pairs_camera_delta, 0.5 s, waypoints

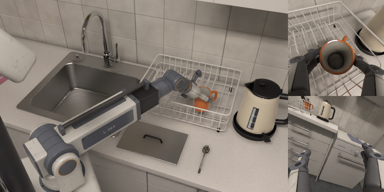R 454 627 832, 36 -58 73, 84 -14 -52, 126, tips 0 -75 146, 12 74 147, -12 74 147. L 250 -5 1356, 57 22 79, 63 51 -59, 66, tips 0 44 145, 12 -39 147, -12 -40 147. Camera 1028, -3 -74 -67

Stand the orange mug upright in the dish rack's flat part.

R: position x=+0 y=+0 z=+0 rotation rx=+0.0 ry=+0.0 rz=-0.1 | L: position x=+0 y=+11 z=+10 rotation rx=-0.1 ry=-0.2 rz=-0.2 grip=-15 thumb thumb_x=+0 thumb_y=-24 thumb_z=-4 index index_x=+0 index_y=+18 index_z=-3 middle middle_x=+0 middle_y=+20 middle_z=-3
